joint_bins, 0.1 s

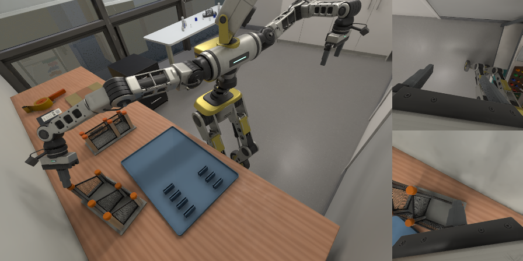R joints -12 105 -115 42 -109 -65 93, 41 -840 970, 39 -31 -86, -61 -79 1, 0. L joints 39 103 -24 116 106 -99 21, 300 431 1069, 0 0 -100, 0 -100 0, 110. Torso joints 417. Base. Camera 676 -583 1551, -63 34 -70, 58 80 -13

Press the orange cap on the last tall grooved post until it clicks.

128 123 128 122 128 129 131 0 127 127 130 128 128 126 130 255 128 128 128 128
